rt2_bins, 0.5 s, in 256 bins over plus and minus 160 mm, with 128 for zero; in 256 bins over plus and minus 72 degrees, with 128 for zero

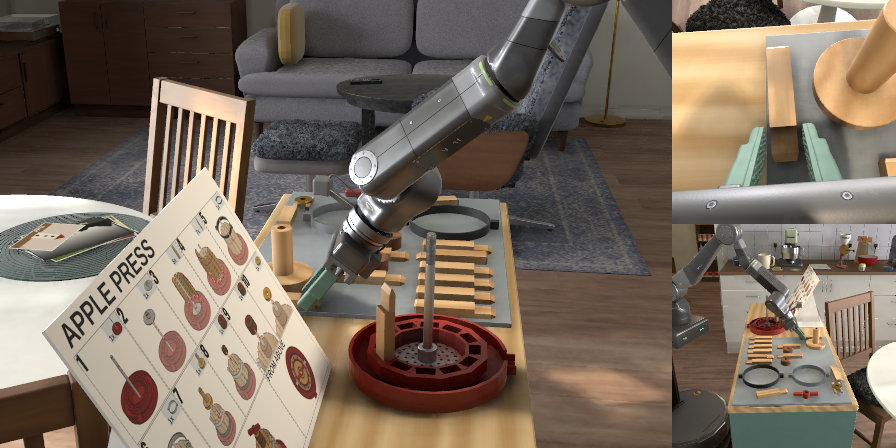R 719 172 26, 53 31 -79, 50 -87 0, 33. Base. Camera 33 1027 561, 56 -75 -36, -80 -59 -1

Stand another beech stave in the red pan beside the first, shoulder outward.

0 128 128 128 128 128 127 255 128 128 128
